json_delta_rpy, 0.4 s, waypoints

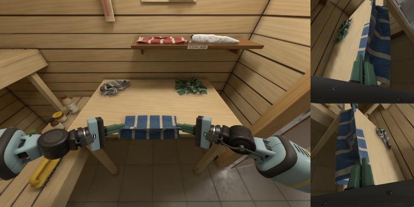R 484 -105 884, 45 84 -30, 56 0 83, 2. L 483 146 886, 53 -79 -32, -53 -1 -85, 2. Base. Head 0 42. Camera 215 0 1263, 74 0 -67, 0 -100 0

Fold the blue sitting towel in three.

{"right": {"position": {"x": 8.6, "y": 1.7, "z": 3.4}, "rotation": {"roll": -4.1, "pitch": 11.5, "yaw": -4.7}, "grip": 0.00}, "left": {"position": {"x": 11.5, "y": 0.3, "z": -1.6}, "rotation": {"roll": -4.1, "pitch": 9.3, "yaw": -5.7}, "grip": 0.00}, "head": {"pan": -0.1, "tilt": 0.0}}
